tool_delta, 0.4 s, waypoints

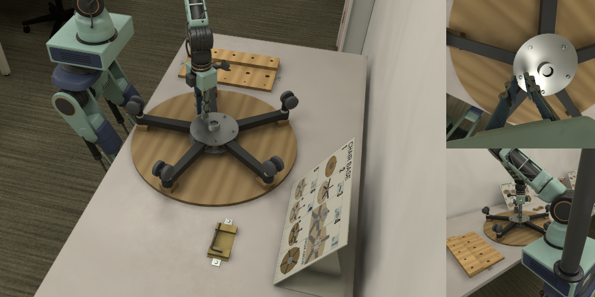R -56 1029 1234, 0 100 0, 58 0 -81, 20. Base. Camera 1116, 1 70 71, 100 -1 0

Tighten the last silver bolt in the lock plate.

R500500509500501500497 B500500500
